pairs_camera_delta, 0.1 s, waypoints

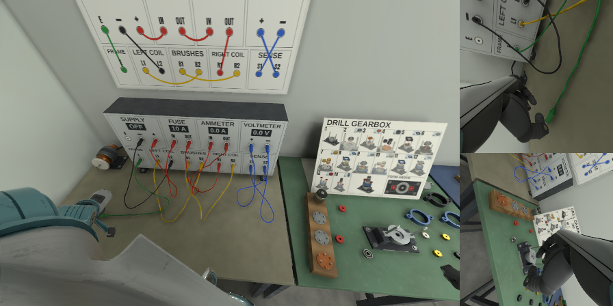R 488 295 358, 37 54 76, -35 -67 65, 11, tips 18 28 106, 17 66 108, 6 43 74. L -467 206 625, -53 58 62, -1 73 -69, 11, tips 17 -28 106, 17 -66 108, 6 -44 75. Base. Head 29 46. Camera 625, 0 -70 -72

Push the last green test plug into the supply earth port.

R: position x=+0 y=+1 z=+0 rotation rx=+0.0 ry=-0.6 rz=-0.6 grip=-1 thumb thumb_x=+0 thumb_y=+0 thumb_z=+0 index index_x=+0 index_y=+0 index_z=-1 middle middle_x=+0 middle_y=+0 middle_z=+0 | L: position x=+1 y=+0 z=+1 rotation rx=+0.0 ry=+0.1 rz=+0.1 grip=+1 thumb thumb_x=+0 thumb_y=+0 thumb_z=+0 index index_x=+0 index_y=+0 index_z=+0 middle middle_x=+0 middle_y=+0 middle_z=+0 | base forward=+0 left=+0 turn_left=+0.0 | head pan=+0.3 tilt=-0.1
